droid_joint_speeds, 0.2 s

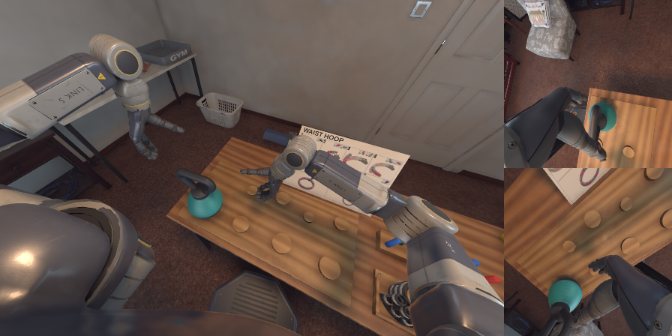R joints 15 64 -78 92 -109 80 -21, 430 107 236, -1 87 -50, 4 -50 -87, 96, tips 15 -12 123, 21 106 124, 4 106 126, -13 107 122, -28 105 102. L joints 77 103 -79 95 -80 105 -37, 419 384 374, 28 -41 -87, 48 -72 50, 96, tips 15 12 123, 21 -106 124, 4 -106 125, -12 -107 121, -27 -101 104. Torso joints 621. Base. Camera 107 22 736, 60 16 -78, 26 -97 0

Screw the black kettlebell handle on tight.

done
